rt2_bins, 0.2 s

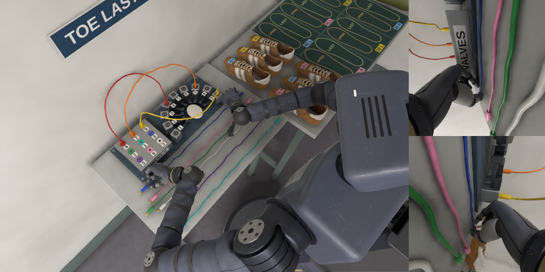R 556 -247 12, 15 -77 -62, 98 19 0, 5, tips 15 32 124, 15 61 125, 6 44 74, -10 40 66, -22 40 59. L 514 293 13, 17 77 -62, -98 22 0, 5, tips 15 -32 124, 15 -61 125, 7 -44 74, -10 -40 66, -21 -39 60. Base. Camera 110 329 1056, 35 -29 -89, -69 -73 -3

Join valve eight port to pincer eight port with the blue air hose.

0 128 128 126 128 128 128 255 128 133 128 128 125 128 128 128 128 128 128 128 128 128 128 128 128 126 128 128 128 255 128 124 128 129 131 128 128 128 128 128 128 128 128 128 128 128 128 128
